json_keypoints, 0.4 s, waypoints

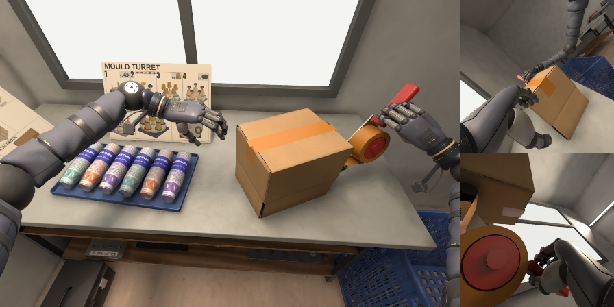R 671 -413 1013, 96 22 -16, -8 80 60, 17, tips 13 29 125, 22 60 125, 4 60 125, -12 60 121, -27 59 109. L 580 93 984, 5 -50 -86, 11 86 -49, 71, tips 15 -4 124, 21 -89 125, 4 -91 125, -12 -91 122, -27 -82 111. Base. Head 4 46. Camera 131 5 1391, 70 4 -72, 6 -100 0
{"right": {"points": [555.6, -439.2, 1032.1, 672.7, -427.4, 1002.5, 669.6, -398.3, 1024.4], "thumb": [13.2, 28.6, 124.9], "index": [21.8, 60.0, 124.8], "middle": [4.4, 60.4, 124.9], "ring": [-12.4, 60.0, 120.5], "little": [-27.3, 58.8, 108.9]}, "left": {"points": [573.3, 152.7, 1087.6, 584.6, 131.8, 961.5, 574.6, 53.3, 1006.5], "thumb": [15.2, -4.0, 124.5], "index": [21.0, -88.8, 125.5], "middle": [3.8, -91.2, 125.1], "ring": [-12.3, -91.4, 121.6], "little": [-26.7, -82.4, 111.0]}, "base": [0.0, 0.0, 0.000], "head": [0.062, 0.800]}

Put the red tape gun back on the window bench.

{"right": {"points": [559.3, -439.0, 969.4, 670.3, -437.1, 922.7, 673.7, -421.1, 936.3], "thumb": [14.1, 59.6, 112.9], "index": [19.9, 49.0, 120.8], "middle": [4.8, 53.8, 122.2], "ring": [-12.2, 56.9, 119.7], "little": [-26.7, 56.7, 108.4]}, "left": {"points": [508.2, 130.8, 1028.5, 556.1, 86.6, 920.6, 540.0, 26.3, 965.7], "thumb": [15.2, -11.0, 124.5], "index": [21.0, -80.9, 125.5], "middle": [3.8, -83.1, 125.1], "ring": [-12.3, -83.3, 121.5], "little": [-27.7, -88.3, 109.0]}, "base": [0.4, 0.0, 0.000]}
